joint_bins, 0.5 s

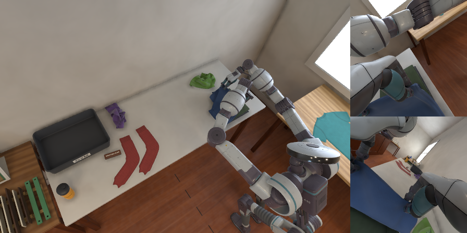R joints 114 30 -49 54 109 -85 -68, 943 -167 166, 10 31 -95, 1 95 31, 1, tips 21 41 154, 33 61 154, 6 63 155. L joints 128 12 -75 81 97 -84 -20, 738 -164 170, 0 26 -97, 1 97 26, 2, tips 20 -39 154, 26 -61 154, 6 -63 155. Torso joints 271. Base. Camera 237 953 1546, 41 -36 -84, -56 -83 8

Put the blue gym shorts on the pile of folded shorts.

114 135 141 118 142 126 108 0 128 128 128 128 128 128 128 128 128 130 103 114 106 121 122 130 0 128 128 128 128 128 128 128 128 128 128 128 128 128
